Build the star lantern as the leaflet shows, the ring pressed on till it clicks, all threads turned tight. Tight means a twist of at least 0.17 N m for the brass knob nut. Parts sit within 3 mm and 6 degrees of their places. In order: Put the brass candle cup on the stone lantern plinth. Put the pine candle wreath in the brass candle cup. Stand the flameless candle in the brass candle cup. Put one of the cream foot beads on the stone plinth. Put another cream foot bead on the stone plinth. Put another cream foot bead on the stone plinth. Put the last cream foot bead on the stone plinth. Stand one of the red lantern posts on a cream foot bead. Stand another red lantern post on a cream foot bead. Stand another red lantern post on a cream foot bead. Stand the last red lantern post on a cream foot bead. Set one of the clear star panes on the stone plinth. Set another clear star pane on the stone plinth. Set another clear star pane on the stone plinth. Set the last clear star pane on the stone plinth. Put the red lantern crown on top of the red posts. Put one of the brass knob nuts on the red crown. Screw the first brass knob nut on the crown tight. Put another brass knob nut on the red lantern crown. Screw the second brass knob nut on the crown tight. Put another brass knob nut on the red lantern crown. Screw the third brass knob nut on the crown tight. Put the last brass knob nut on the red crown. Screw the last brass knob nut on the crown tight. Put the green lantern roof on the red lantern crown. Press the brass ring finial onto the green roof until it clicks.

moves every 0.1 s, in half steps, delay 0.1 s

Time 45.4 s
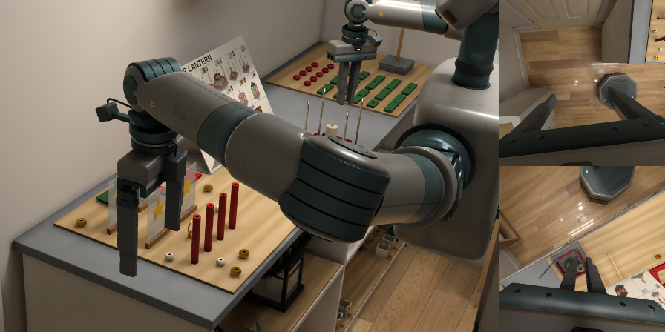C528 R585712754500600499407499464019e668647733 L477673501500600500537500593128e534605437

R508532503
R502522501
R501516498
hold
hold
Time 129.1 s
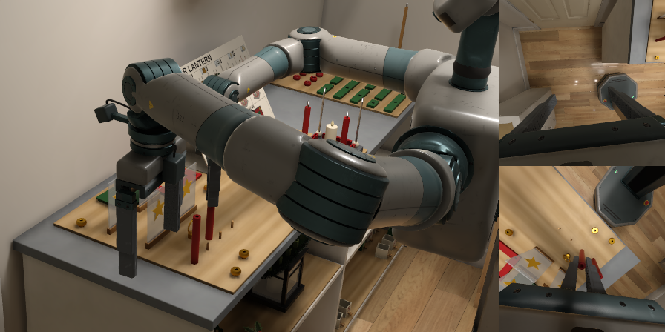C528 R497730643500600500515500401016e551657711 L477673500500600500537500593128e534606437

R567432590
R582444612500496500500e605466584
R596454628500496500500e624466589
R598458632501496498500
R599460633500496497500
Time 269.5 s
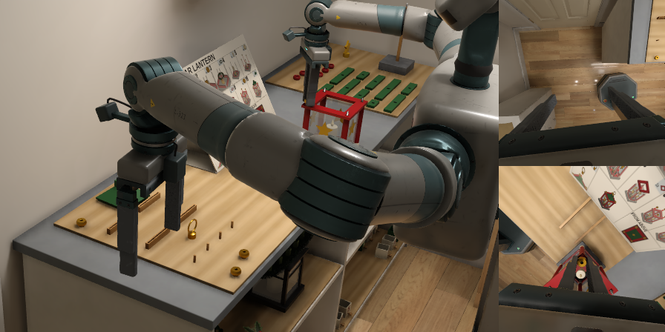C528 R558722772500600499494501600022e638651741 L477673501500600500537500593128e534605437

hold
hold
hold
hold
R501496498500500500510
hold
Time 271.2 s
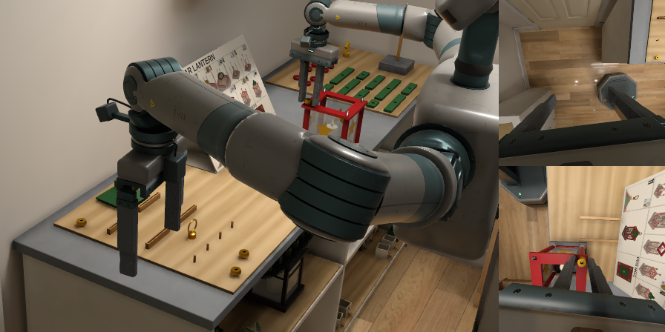C528 R558722772501600500407501536032e637651741 L477673501500600500537500593128e534605437

R501498498500354500500
R501498498500354500500
R501498498500354500500
R501498498500352500500
R501498498500352500500
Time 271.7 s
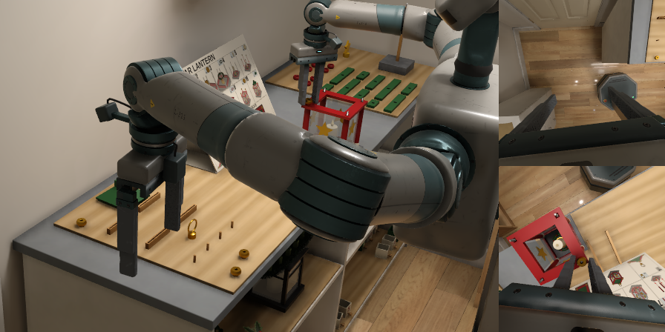C528 R558722772501600501429501429032e637651741 L477673501500600500537500593128e534605437

R501498498499352502500
R501498498499354502500e499496502
R501496498499354502500
R501496498500354500500
R501498498500354500500
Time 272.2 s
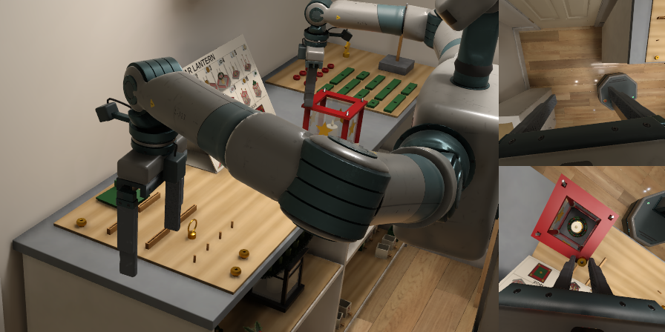C528 R558722772500600500526500404032e638650741 L477673501500600500537500593128e534605437

R501498498500354500500
R501498498500354500500
R504498498500352500500
R504498498500352500500e496496502
R502498497500354500500
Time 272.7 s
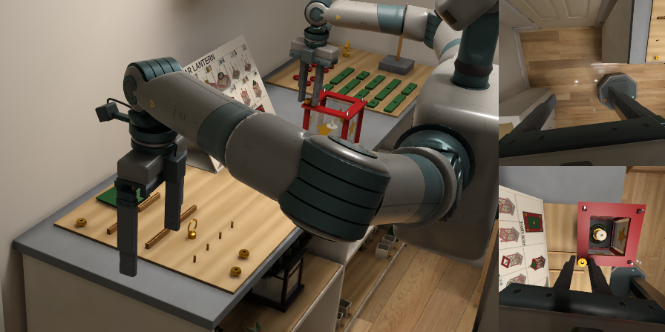C528 R558722772500600500594500465032e638651741 L477673501500600500537500593128e534605437

R501498498500378500500
R501498498500424500500
R501498498500464500486
hold
hold
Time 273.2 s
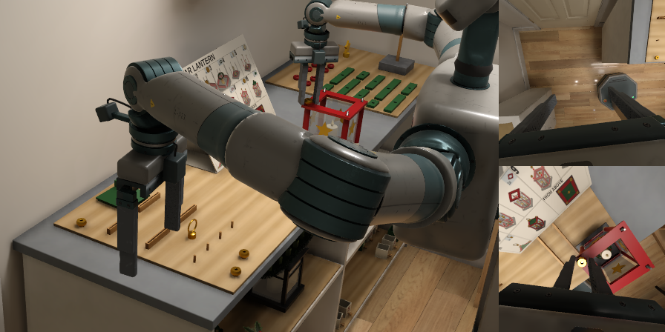C528 R558722772500600500596500529024e638650741 L477673501500600500537500593128e534605437

hold
R501498498500526500500
R501498498500572500493
R501498498500614500504
R501498498502638501500
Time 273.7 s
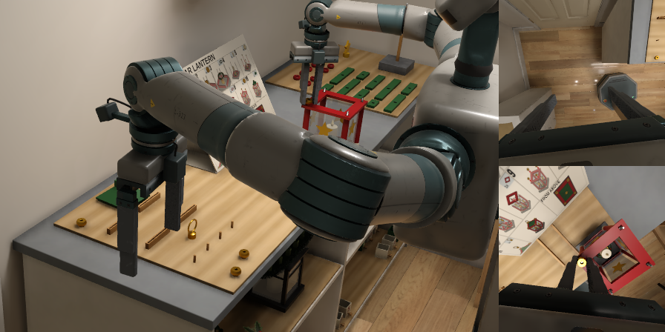C528 R558722772500600500600500508024e638651741 L477673501500600500537500593128e534605437

R501498498502646501500
R501498498500648500500e496496502
R501496498500648500500
R501496498500648500500
R501496498500650500500
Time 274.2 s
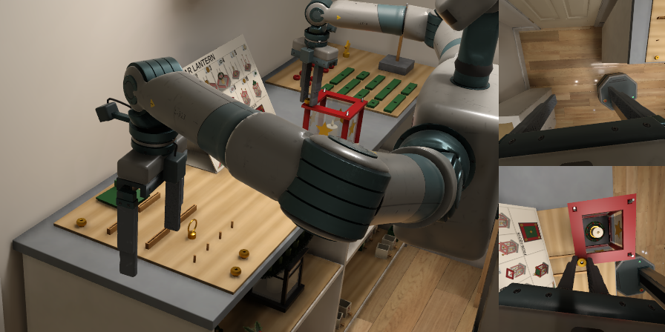C528 R558722772500600500558500418024e638650741 L477673501500600500537500593128e534605437

R501496498500650500500
R501496498502650501500
R501496498502648501500
R501496498500648500500
R501496498500648500500e493496502
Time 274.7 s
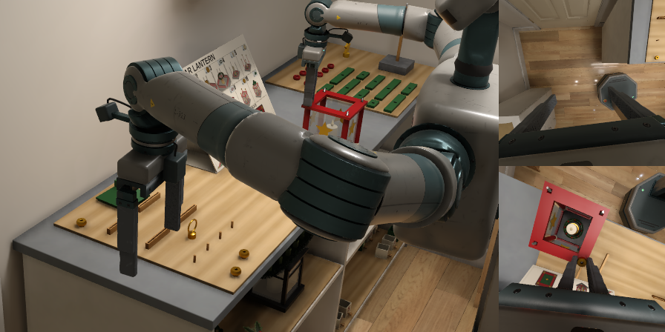C528 R558722772500600500457500410024e638651741 L477673501500600500537500593128e534605437

R501496498500650500500
R501496498500650500500
R501498498500650500500
R501498498500650500504
R501498498501650498500
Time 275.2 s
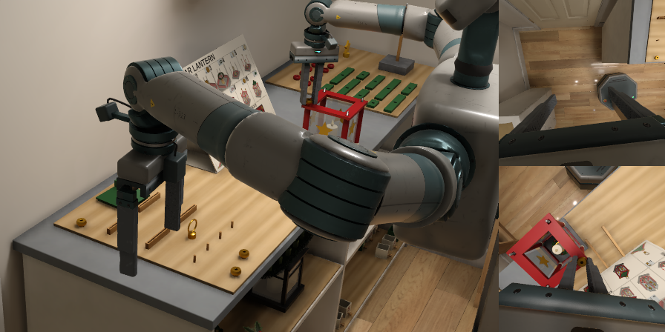C528 R558722772500600500400500494022e638651741 L477673501500600500537500593128e534605437

R501498498501650498500
R501498498500652500504e496496502
R501498498500652500500
R501498498500626500500
R501498498500578500500
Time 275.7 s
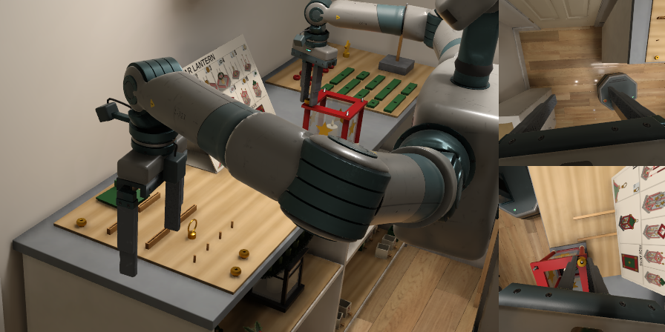C528 R558722772500600500446501584024e637651741 L477673501500600500537500593128e534605437

hold
hold
hold
hold
hold
hold
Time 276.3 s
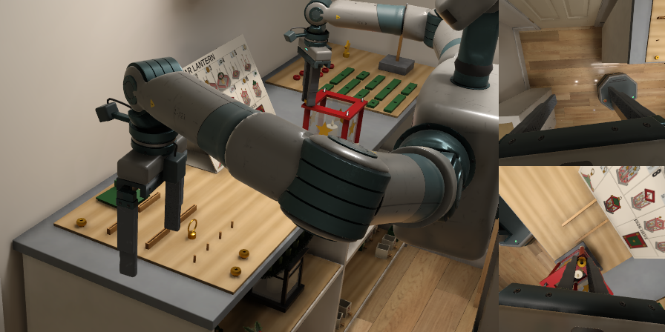C528 R558722771500600499467501594024e637651741 L477673501500600500537500593128e534605437

R501498498500522500500
R501498498500538500500
R501498498500536500500
R501498498500522500500
hold
hold
